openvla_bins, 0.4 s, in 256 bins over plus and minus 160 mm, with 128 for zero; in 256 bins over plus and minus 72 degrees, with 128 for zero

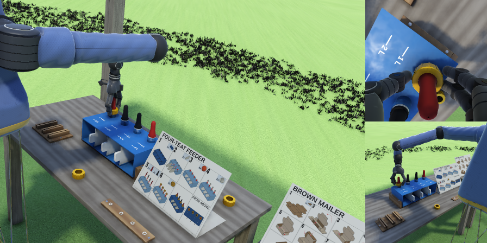R -383 -66 2125, -14 89 42, 21 -39 90, 57, tips 0 -39 177, 15 41 178, -15 39 178. Base. Camera 1093, 14 -89 -43

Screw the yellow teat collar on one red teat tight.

129 129 128 128 128 128 109 128 126 128 128 128 128 128 129 128 128 128 128
